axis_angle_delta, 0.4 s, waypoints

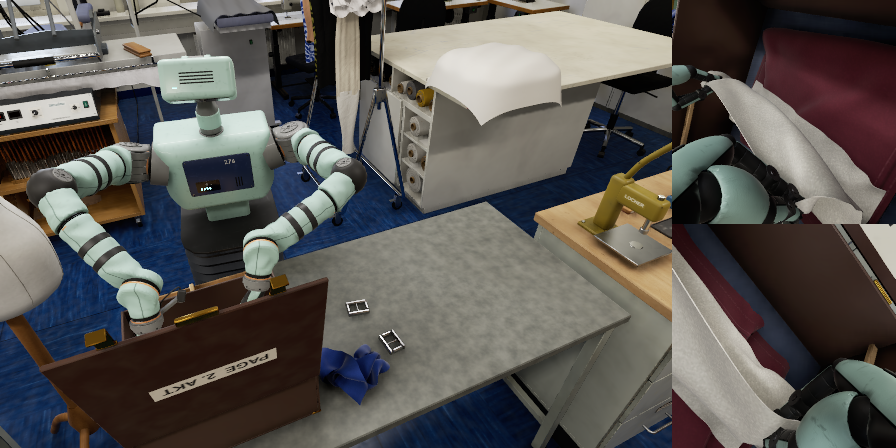R 589 -188 102, -25 -13 -96, 96 8 -26, 0, tips 11 37 104, 18 40 105, 3 40 106. L 577 44 130, 38 37 -85, -16 93 34, 0, tips 12 -42 104, 19 -42 106, 3 -41 104. Base. Camera 1250 46 935, -77 20 -61, 27 96 -2

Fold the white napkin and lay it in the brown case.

right position: -1.4 -0.2 -2.5; rotation: -0.18 0.98 -0.09 5.1; thumb: 0.7 3.4 -2.2; index: -0.4 -2.5 -1.5; middle: 0.2 -1.5 -1.0
left position: -1.4 -0.2 -2.8; rotation: 0.42 0.81 0.41 3.9; thumb: 0.6 -3.3 -2.2; index: -0.5 2.7 -1.6; middle: 0.1 1.1 -0.7
